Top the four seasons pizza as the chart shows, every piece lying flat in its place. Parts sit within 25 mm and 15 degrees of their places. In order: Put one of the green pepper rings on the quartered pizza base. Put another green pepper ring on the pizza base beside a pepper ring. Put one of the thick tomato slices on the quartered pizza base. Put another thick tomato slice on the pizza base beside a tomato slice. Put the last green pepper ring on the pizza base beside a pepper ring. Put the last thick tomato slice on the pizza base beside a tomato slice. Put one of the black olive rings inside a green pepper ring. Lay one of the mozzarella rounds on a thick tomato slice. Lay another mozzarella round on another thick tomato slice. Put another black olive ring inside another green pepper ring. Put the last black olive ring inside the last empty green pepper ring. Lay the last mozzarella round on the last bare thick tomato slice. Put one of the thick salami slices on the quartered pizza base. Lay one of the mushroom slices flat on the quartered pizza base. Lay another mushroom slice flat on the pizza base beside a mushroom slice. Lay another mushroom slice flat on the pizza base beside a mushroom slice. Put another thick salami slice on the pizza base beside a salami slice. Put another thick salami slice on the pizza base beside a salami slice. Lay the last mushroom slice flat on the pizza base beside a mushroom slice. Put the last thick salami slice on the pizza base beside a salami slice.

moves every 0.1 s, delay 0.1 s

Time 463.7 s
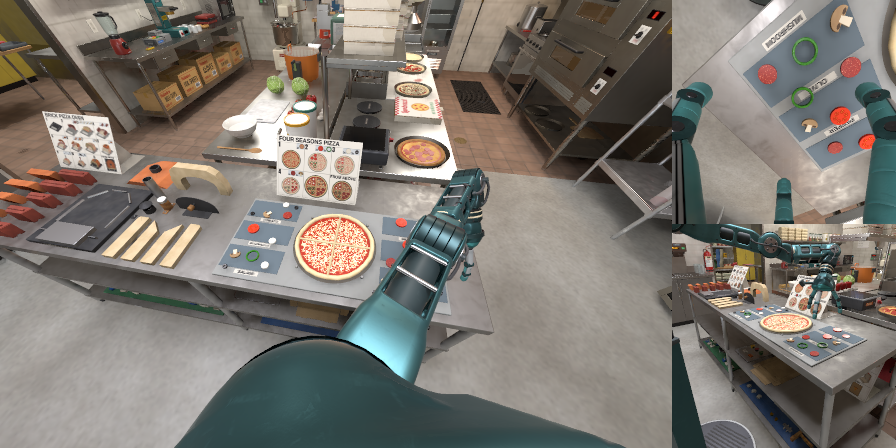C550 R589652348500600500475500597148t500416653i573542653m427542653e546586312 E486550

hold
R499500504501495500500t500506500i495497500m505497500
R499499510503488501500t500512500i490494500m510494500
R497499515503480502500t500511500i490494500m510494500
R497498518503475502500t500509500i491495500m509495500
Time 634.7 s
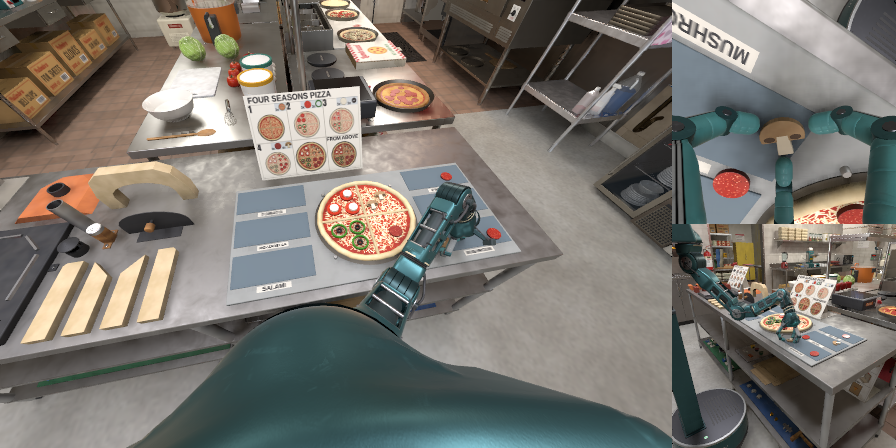C555 R587659345500600500401500484052t500466639i530517639m471517639e533625293 E490555

Rt500503498i498499497m502499497
Rt500505497i496498497m504498497
Ri496498498
Ri496498499m503498499
Ri495497500m505497500
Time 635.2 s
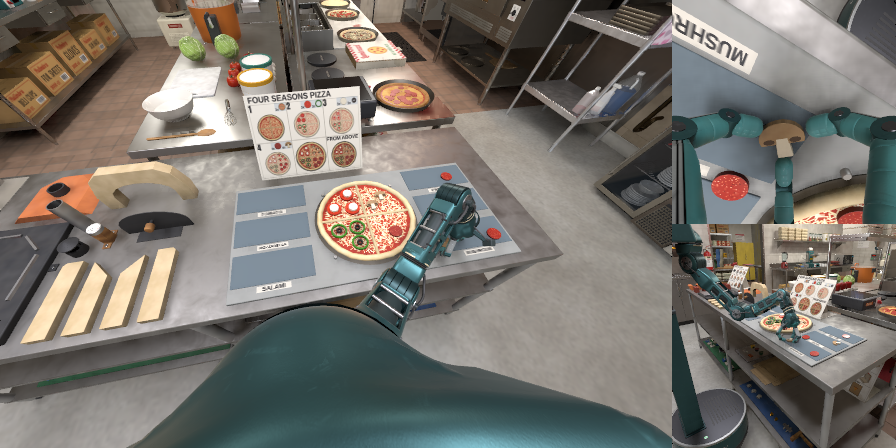C555 R587659344500600500401500484045t500470637i527515637m473515637e533626293 E490555

Rt500501500
Ri499500500m501500500
Rt500502500i498499499m502499499
Rt500504498i496497497m504497497
Rt500505498i494496496m506496496
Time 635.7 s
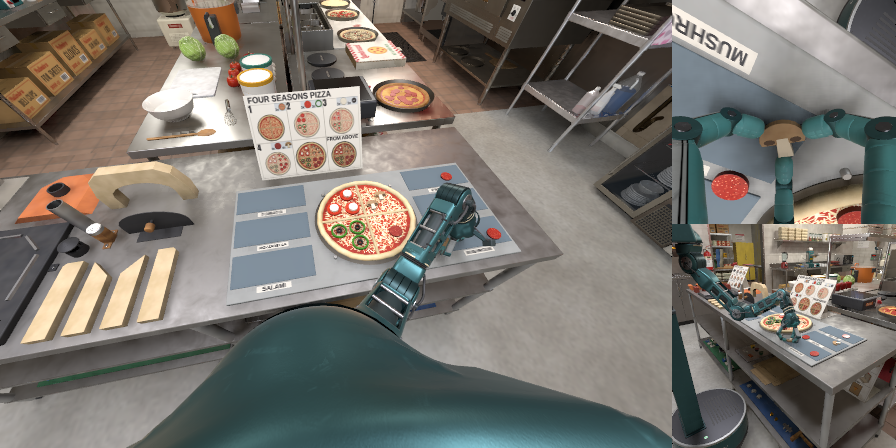C555 R587659344500600500401500484040t500471637i524514637m476514637e533626293 E490555

hold
R500496500i495497498m505497498
R500491500
R500485501
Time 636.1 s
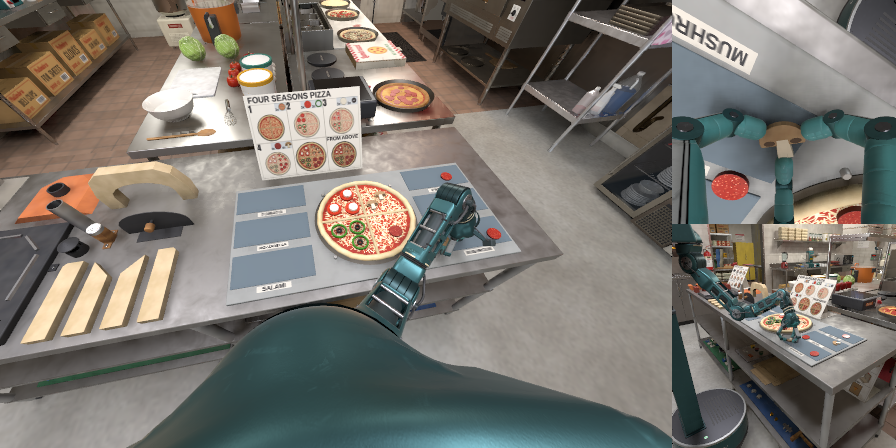C555 R587659344500600500401500484037t500473636i523513636m477513636e533626293 E490555

R500482500
R500484500
R500488500
hold
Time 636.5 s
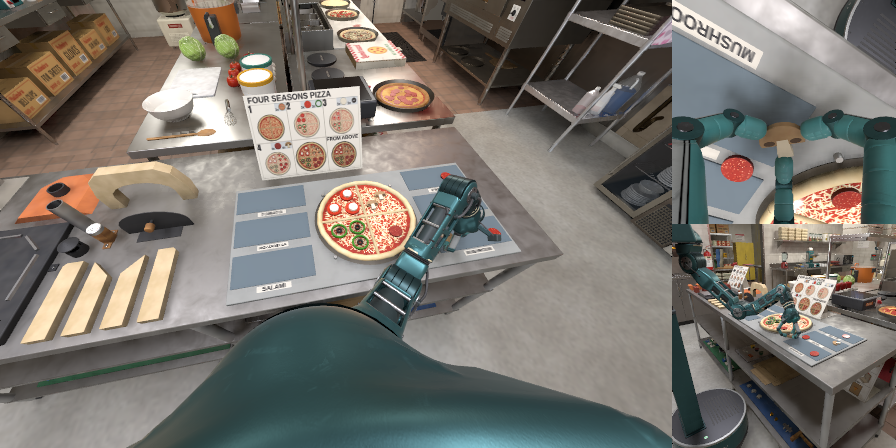C555 R587653344500600500401500484037t500473636i523513636m477513636e534624294 E490555

R500498500
hold
hold
R497494501505508496500
R494488503510516492500
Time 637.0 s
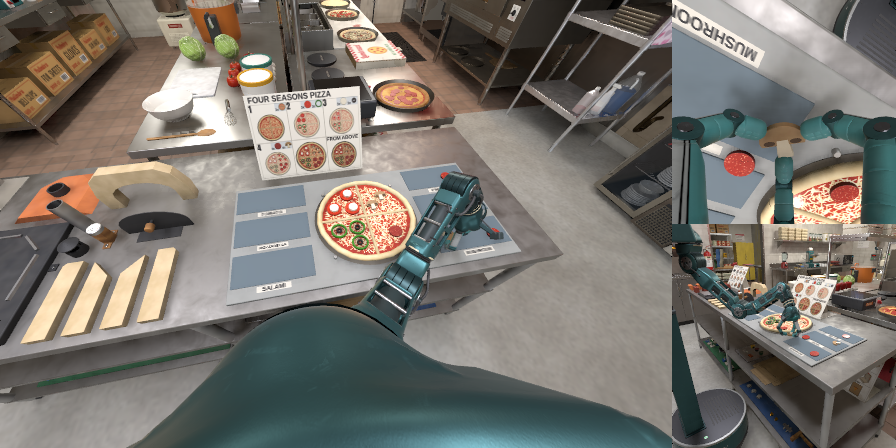C555 R587651345500600500401500484036t500473636i523513636m478513636e534623295 E490555

R491486506515522490500
R489486508519525491500
R488489509521526492500
R489492509522525494500
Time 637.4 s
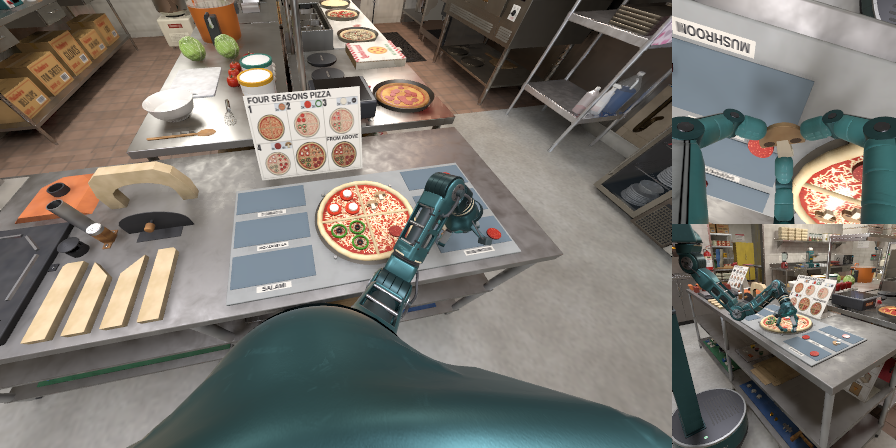C555 R585645347515597518402512514036t500473636i522513636m478513636e528628293 E490555

R489494510523524496500
R488495510524524499500
R488496511524524503500
R489497511523524506500
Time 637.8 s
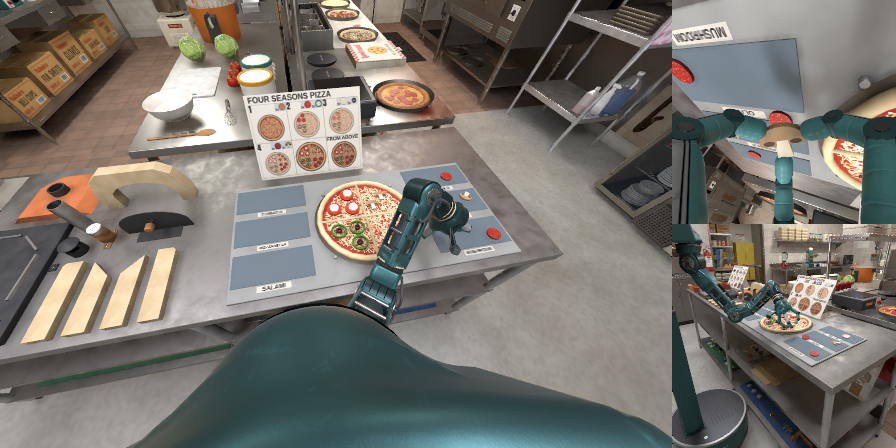C555 R580642352532586541415507552036t500473636i522513636m478513636e521632290 E490555

R489497511523523509500
R489498511524523511500
R489499510524521512500
R489499510524520513500
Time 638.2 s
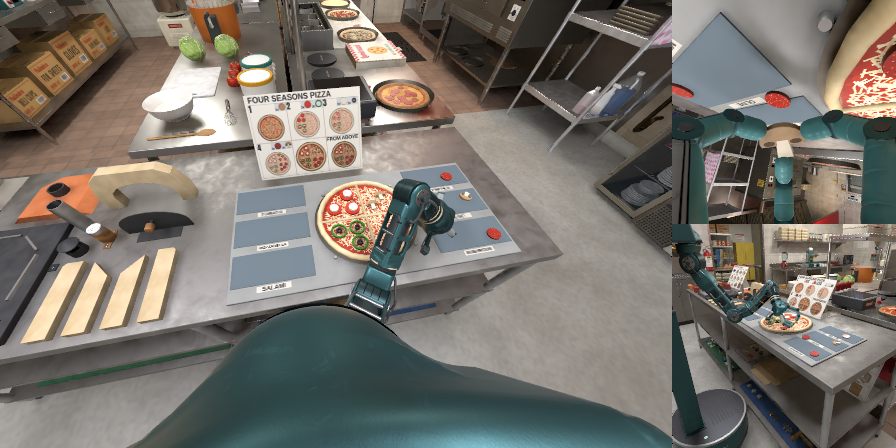C555 R576641356539574554434481573036t500473636i522513636m478513636e519633290 E490555

R489499510525519514500
R490499510525517515500
R490500510525516517500
R490500510524516520500
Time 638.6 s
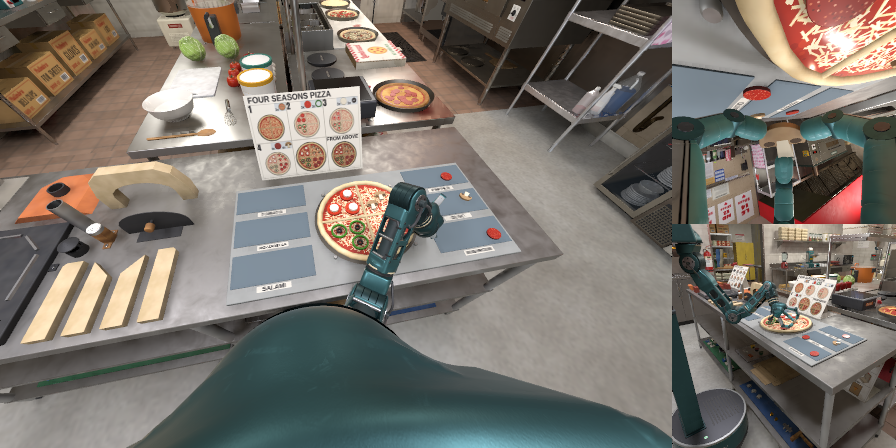C555 R571640362544558568467440573036t500473636i522513636m478513636e517635288 E490555

R490500510522515522500
R490500510520514523500
R490500511518514525500
R489500511516514527500
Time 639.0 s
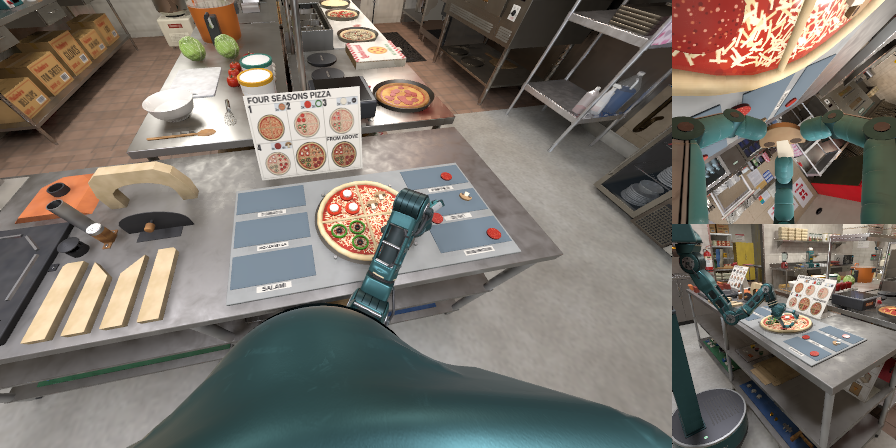C555 R567640366544548576504415552036t500473636i522513636m478513636e518637285 E490555

R489500512513514529500i495498498m504499499
R490500512510514530500i495498498m504499499
R490500512507514530500t500503498i495498498m504499498
R490501511504515530500i495498498m505499498
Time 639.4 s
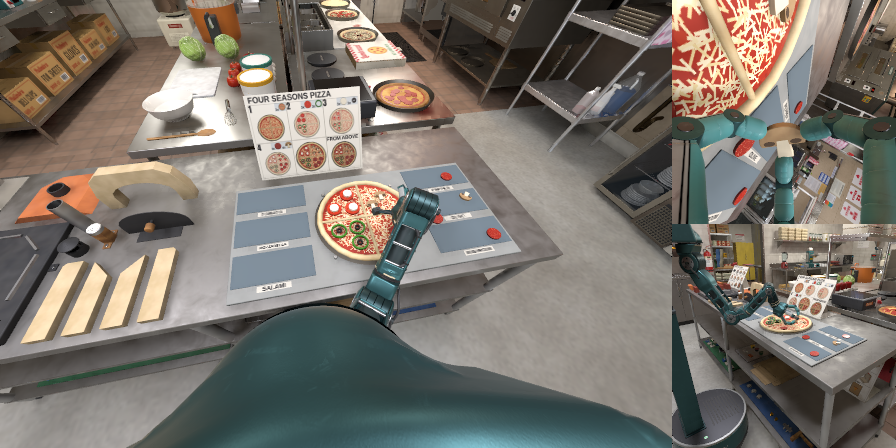C555 R562640371540551576548417529036t500473636i522513636m478513636e521635286 E490555

R490501512501516530500i495498498m505499498
R489502512500517530500i495498498m505499499
R489503512499519529500i495498498m505499499
R490503512496519528500i495498498m505499498
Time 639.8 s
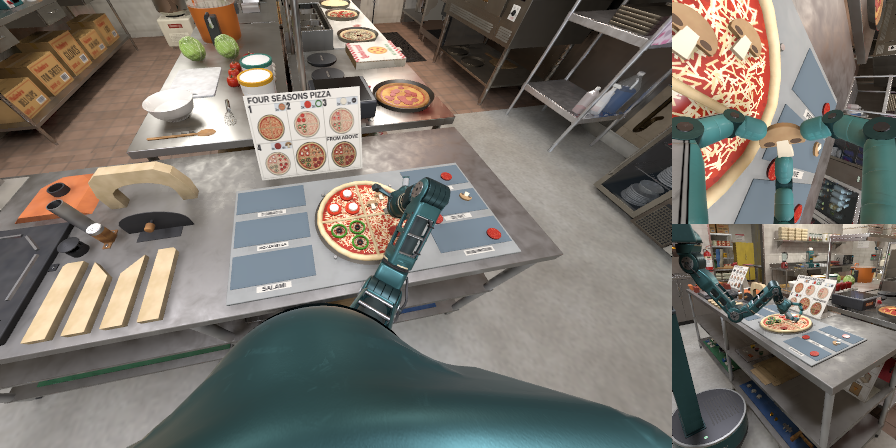C555 R557641376533564569583446511036t500473635i522513636m478513636e525631291 E490555

R490504512491519526500i495498498m505499498
R491505512486518524500i495498498m505499498
R492506511483519522500i495498498m505499498
R493508510481520521500i495498498m505499498
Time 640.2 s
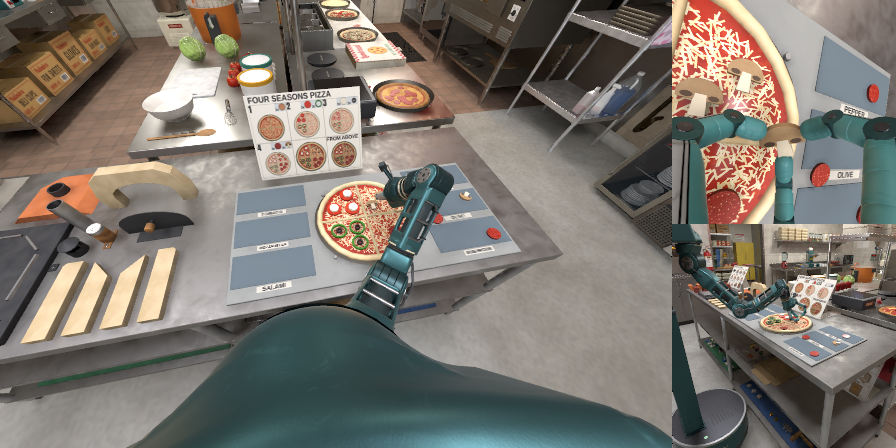C555 R553643381522582552597481489036t500473635i522513636m478513636e528624299 E490555

R494511508480521518500i495498498m505499498
R496514507480522516500i495498498m505499498
R498518505481519512500i495498498m505499498
R500520504483514509500i495498498m505499498
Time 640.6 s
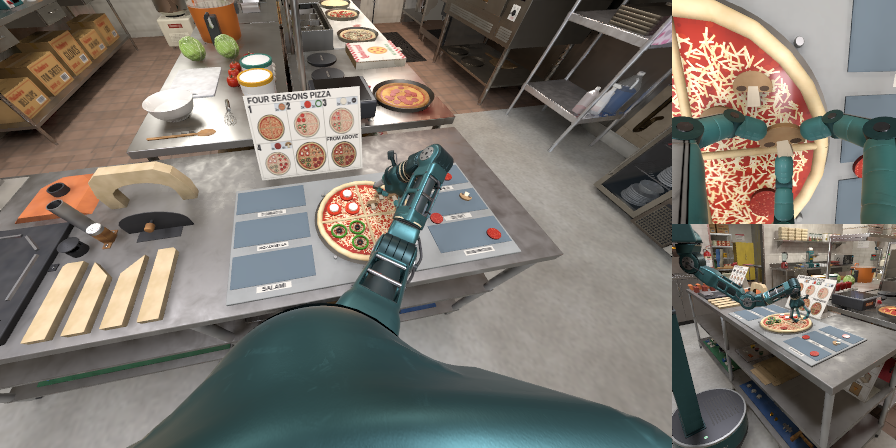C555 R550647383510596525594499466036t500473635i522513636m478513636e531610309 E490555

R500517502487507506500i495498498m505499498
R500513500492503503500t500502499i496499498m504499498
R500507499497500501500t500501500i499500500m501500500
Rt500499500i501500500m499500500
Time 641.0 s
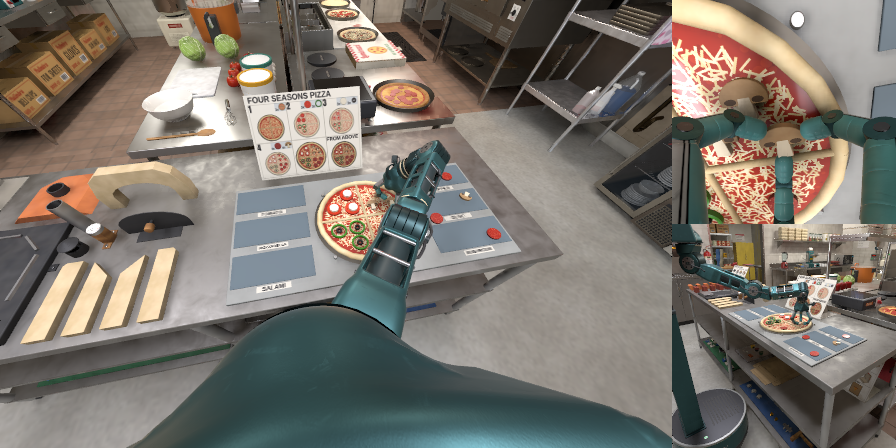C555 R550655384500600500586500449036t500473635i522513636m478513636e534596316 E490555

Rt500498500i501501500m499501500
R500500500500500500500t500498500i501501500m498501500
Rt500497500i502501500m498501500
Rm498501500
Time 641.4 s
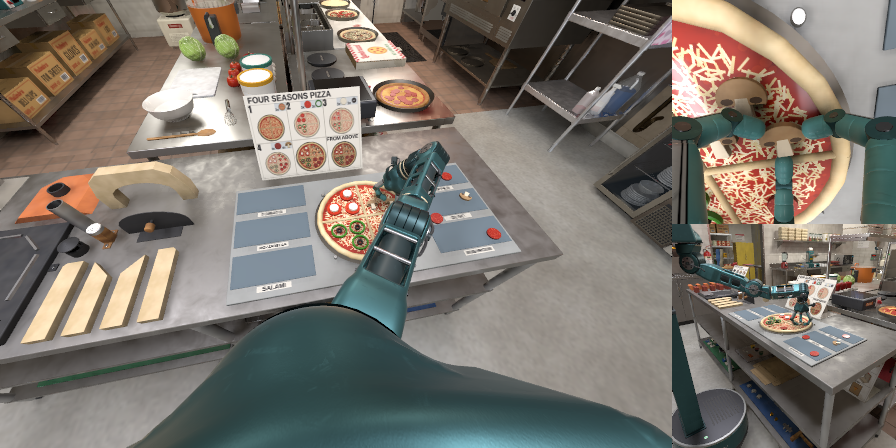C555 R550656384500600500587500450040t500471636i524514637m476514637e534595317 E490555

hold
Rt500499500
hold
hold
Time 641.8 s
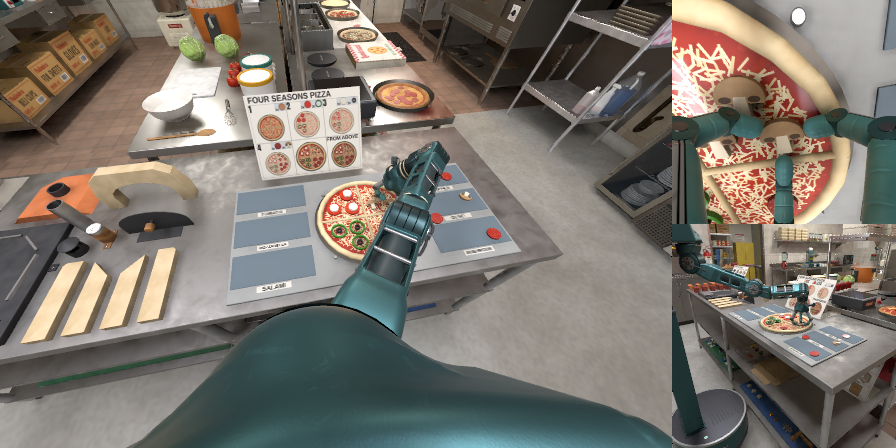C555 R550656384500600500587500450044t500469636i526515637m474515637e534595317 E490555

R500494500
R498487500t500498502i503502502m497502502
R491480500500502500500t500497504i504502503m496502503
R481476499500504500500t500497503
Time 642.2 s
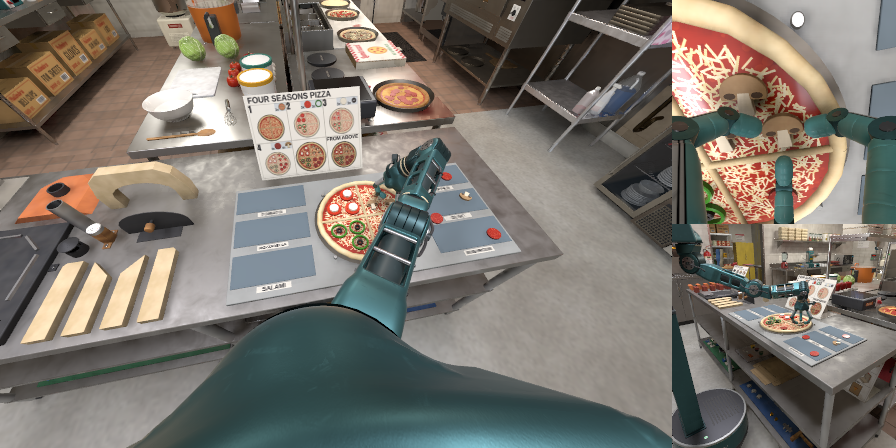C555 R549652384500600500586500450047t500468637i527516638m473516638e534595317 E490555

R467478498500506500500i502501501m498501501
R457482498499508500500
R451487498499510501500
R450490498500511501500
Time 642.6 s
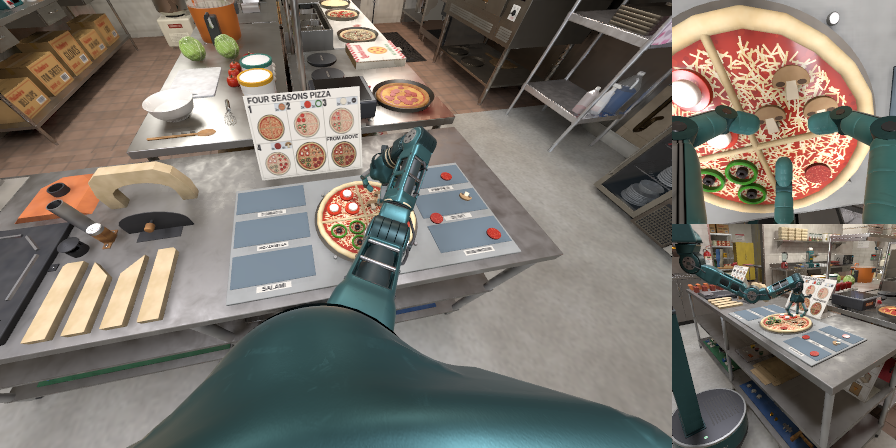C555 R535643383500600500581500441052t500466639i529517639m470517640e527605315 E490555

R450492497500511500500
R450492498500511500500
R451493498499510500500
R453494498499508500500
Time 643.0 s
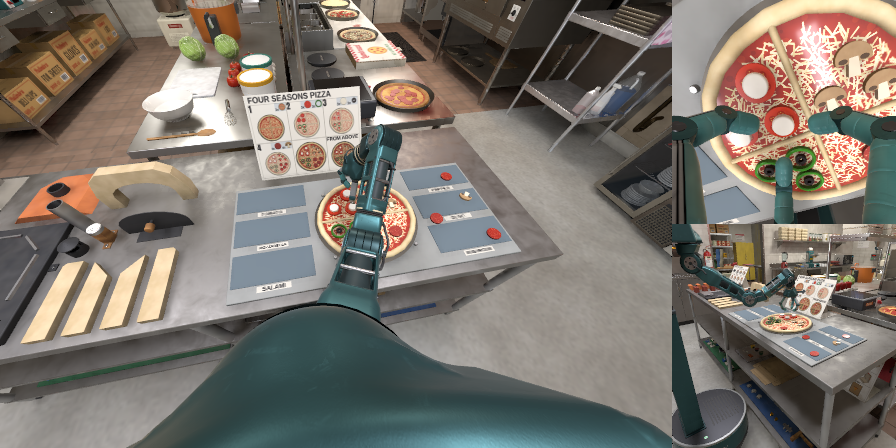C555 R514640383500600500570500429052t500466639i530517639m470517640e515613314 E490555

R460495499500505500500
R468497499500503500500
R478498499
R485499499
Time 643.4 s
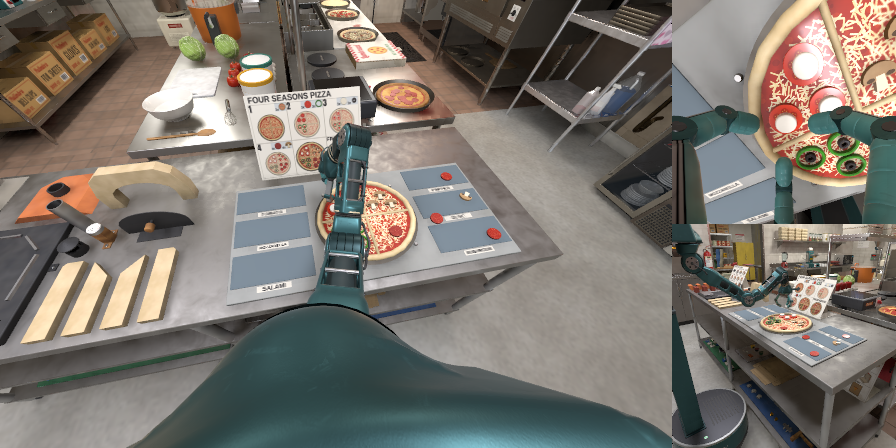C555 R498638382500600500565500424052t500466639i530517639m470517640e505616313 E490555

R493500500
hold
R500499500
hold
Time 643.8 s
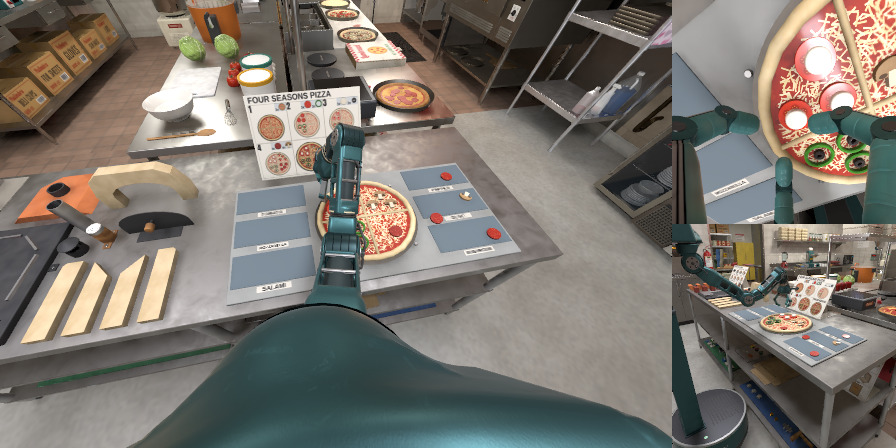C555 R496638382500600500565499424052t500466639i530517639m470517640e503616313 E490555

hold
R500500500 B500500497
B500500491
B500500483
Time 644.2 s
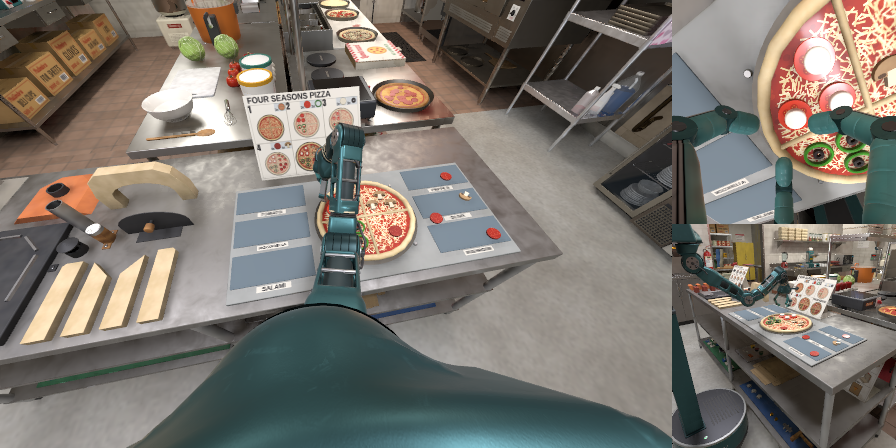C555 R496638382500600500565500424052t500466639i530517639m470517640e502616313 E490555

B500500475
R501500500 B500500469
B500500463
R501500500 B500500457
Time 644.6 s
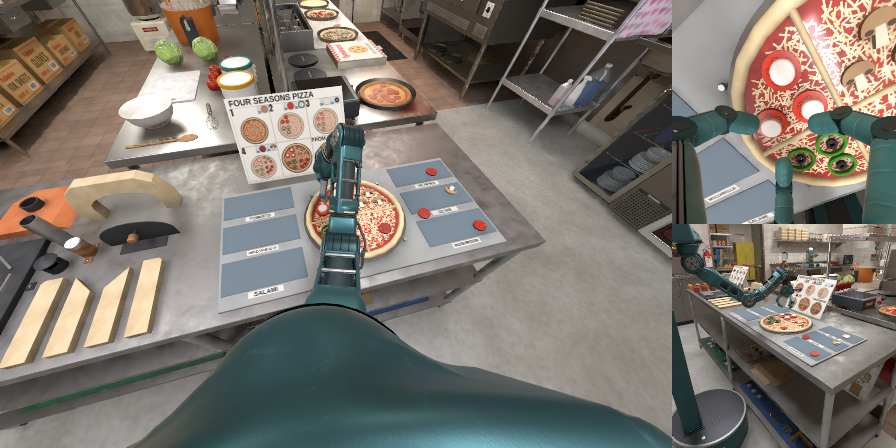C555 R496638382500600500565500424052t500466639i530517639m470517640e502616313 E490555

B500500450
R501500500 B500500444
B500500440
B500500435
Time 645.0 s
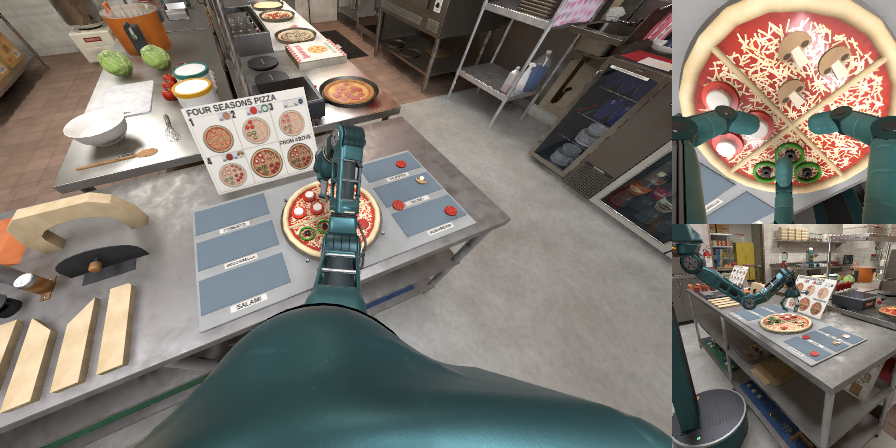C555 R496638382500600500565500424052t500466639i530517639m470517640e501616313 E490555

B500500430
B500500426
R501500500 B500500422
B500500419
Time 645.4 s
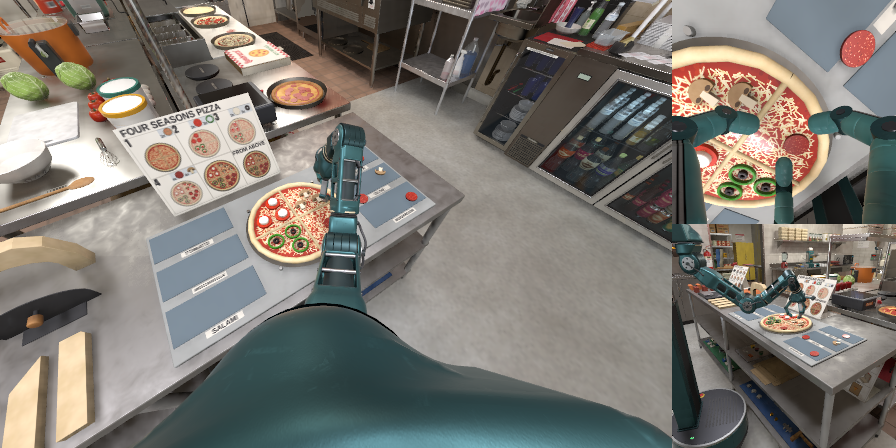C555 R496638382500600500565500424052t500466639i530517639m470517640e500616313 E490555

B500500417
B500500414
B500500413
R500499499500501500500 B500500412
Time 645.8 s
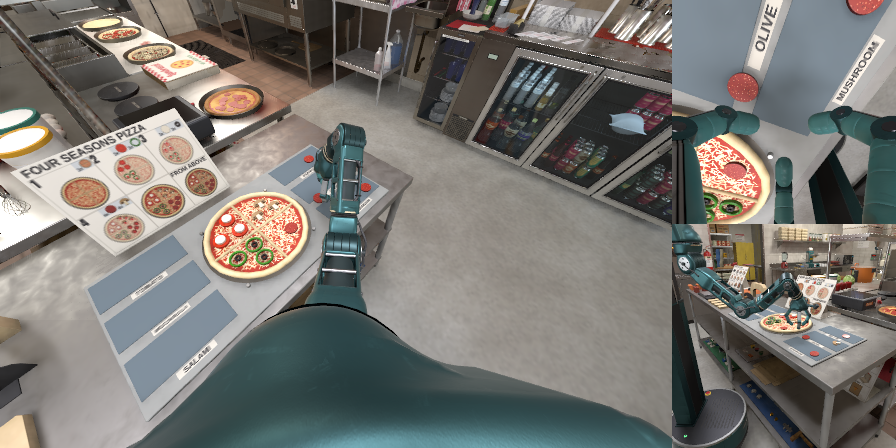C555 R496638382500600500565500424052t500466639i530517639m470517640e500616313 E490555

B500500411
R500500500 B500500411
B500500413
B500500414
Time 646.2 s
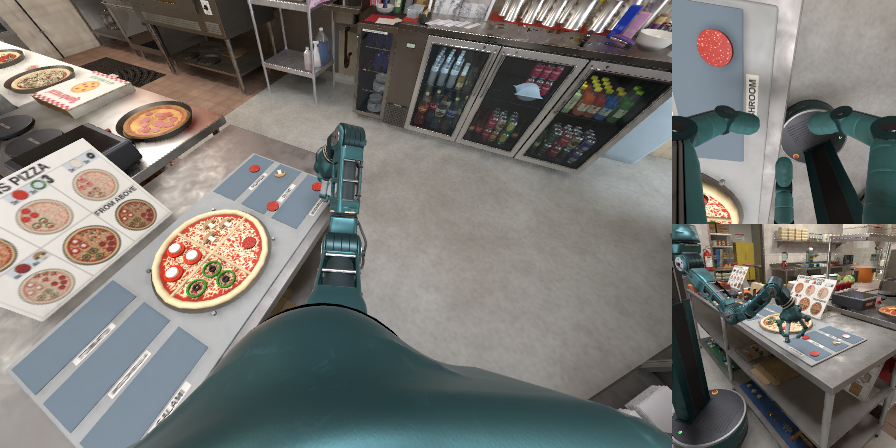C555 R496638382500600499565499424052t500466639i530517639m470517640e503616313 E490555

B500500416
B500500418
B500500421
B500500425
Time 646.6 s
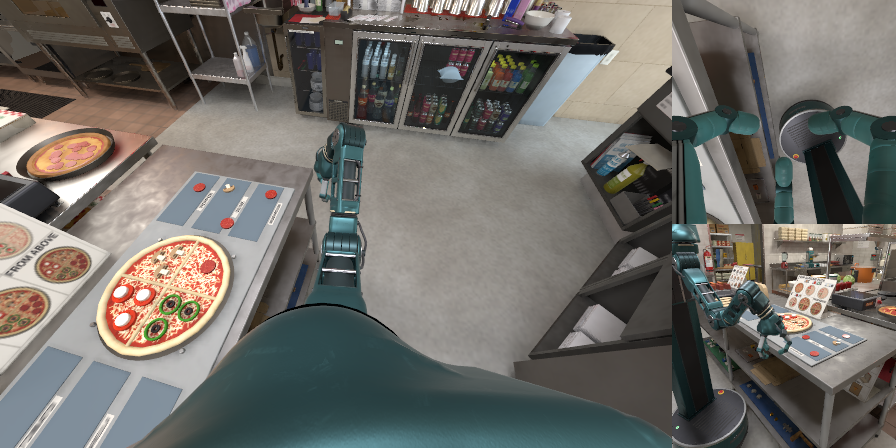C555 R496638382500600499565500424052t500466639i530517639m470517640e500616313 E490555

B500500430
B500500434
B500500439
B500500444
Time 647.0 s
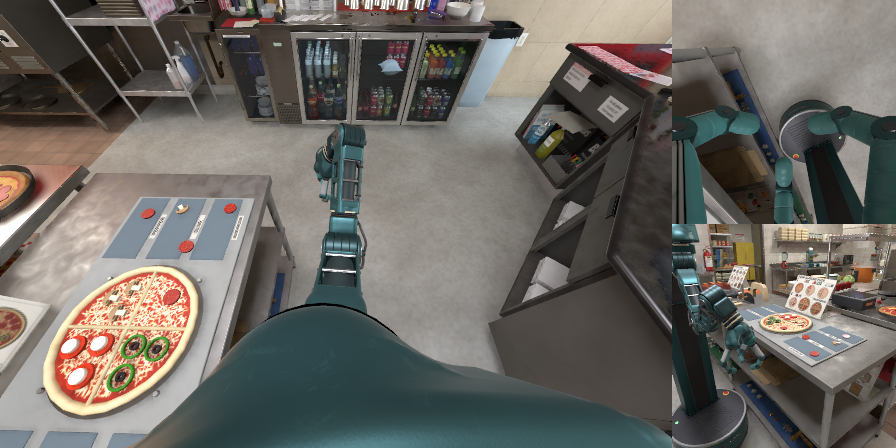C555 R496638382500600499565500424052t500466639i530517639m470517640e501616313 E490555

R499500500 B500500449
B500500455
B500500462
R499500499 B500500469
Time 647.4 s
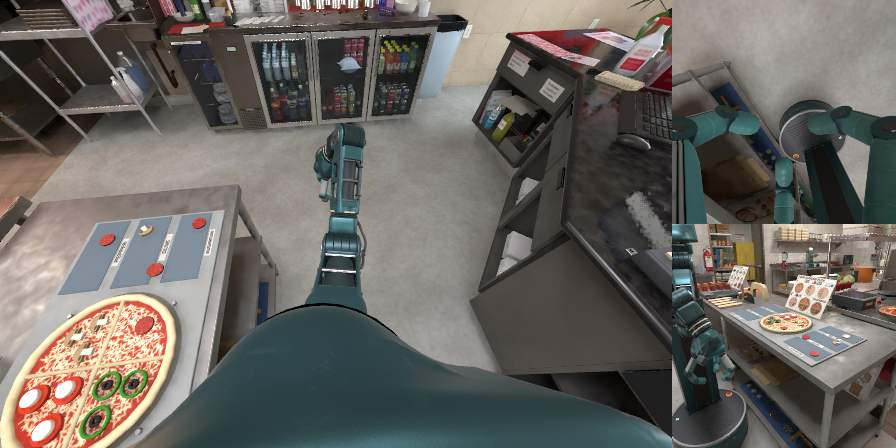C555 R496638382500600500565500424052t500466639i530517639m470517640e502616313 E490555

B500500475
R499500500500499500500 B500500482
R498500500 B500500489
hold
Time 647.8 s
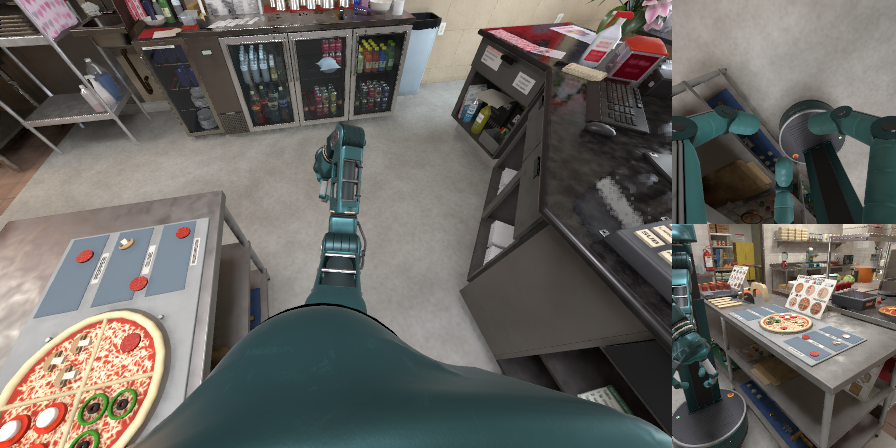C555 R496638382500600499565500424052t500466639i530517639m470517640e502616313 E490555

hold
B500500500
B503500500
B511500501
